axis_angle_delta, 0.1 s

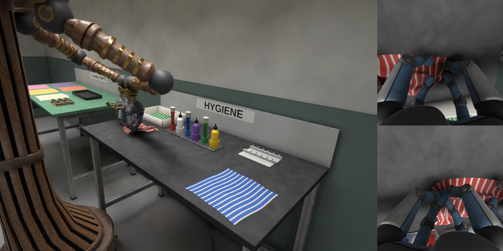R 484 -70 35, 0 0 -100, 87 49 0, 12, tips 0 -8 176, 15 -1 170, 2 23 173, 3 4 175. L 536 113 19, 0 -1 -100, -49 87 -1, 40, tips 0 22 179, 37 1 179, -1 -37 179, -23 0 179. Base. Camera -206 -1243 529, 66 67 -33, 72 -70 2

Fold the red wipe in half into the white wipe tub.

right position: 0.0 0.0 0.0; gripper: 0.0; thumb: 0.0 2.4 -1.8; index: -2.0 0.2 -1.5; middle: -0.2 -2.9 -1.9; ring: 3.3 -0.4 -3.1
left position: 0.1 0.1 -0.4; rotation: 0.62 -0.78 0.08 0.3; gripper: 3.5; thumb: 0.0 -0.5 0.0; index: 0.0 -0.1 0.0; middle: 0.1 0.0 0.0; ring: 0.5 0.0 0.0
base: 0.0 0.0 0.0
